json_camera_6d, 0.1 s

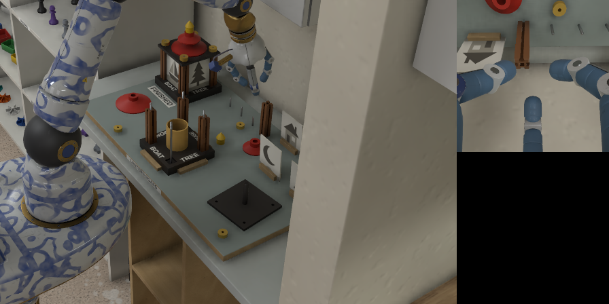R 62 -166 1821, 18 65 74, -10 -73 67, 36, tips 0 -26 146, 23 13 146, -23 13 147. Base. Camera 1173, 5 -78 -62
{"arm": {"position": [0.062, -0.166, 1.821], "rotation": [-0.979, 0.194, 0.069, -0.098, -0.734, 0.672], "gripper": 0.036, "thumb": [0.000, -0.026, 0.146], "index": [0.023, 0.013, 0.146], "middle": [-0.023, 0.013, 0.147]}, "base": [0.000, 0.000, 0.000]}

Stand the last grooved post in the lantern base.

{"arm": {"position": [0.092, -0.151, 1.843], "rotation": [-0.972, 0.215, 0.090, -0.104, -0.745, 0.659], "gripper": 0.035, "thumb": [0.000, -0.026, 0.146], "index": [0.023, 0.013, 0.146], "middle": [-0.022, 0.013, 0.146]}, "base": [0.000, 0.000, 0.000]}
